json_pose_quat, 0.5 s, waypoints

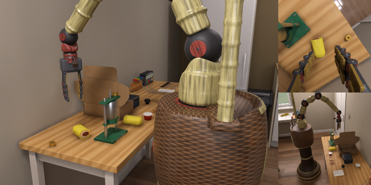R 617 -204 1092, 0 -1 -100, 76 65 -1, 50. Base. Camera 83 917 1432, 18 -95 -26, -98 -19 -1
{"arm": {"position": [0.617, -0.204, 1.092], "rotation": [0.001, 0.420, 0.907, -0.005], "gripper": 0.050}, "base": [0.000, 0.000, 0.000]}

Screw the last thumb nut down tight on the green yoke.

{"arm": {"position": [0.694, -0.133, 0.992], "rotation": [0.006, 0.042, 0.999, -0.004]}}
